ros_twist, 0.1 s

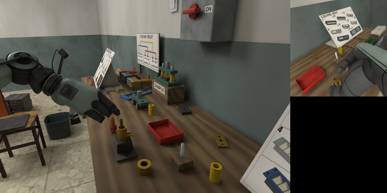R 468 258 164, 50 49 -71, 70 -71 0, 21, tips 20 29 149, 20 84 150, 8 53 88, -13 48 80. Camera 562 -252 396, 4 93 -35, 100 -5 -3

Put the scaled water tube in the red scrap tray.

twist: {linear: {x: 0.038, y: -0.035, z: -0.071}, angular: {x: 0.00, y: -0.02, z: -0.08}}
gripper: {position: 0.021}
thumb: {thumb_x: 0.000, thumb_y: 0.000, thumb_z: 0.000}
index: {index_x: 0.000, index_y: 0.000, index_z: 0.000}
middle: {middle_x: 0.000, middle_y: 0.000, middle_z: 0.000}
ring: {ring_x: 0.000, ring_y: 0.000, ring_z: 0.000}
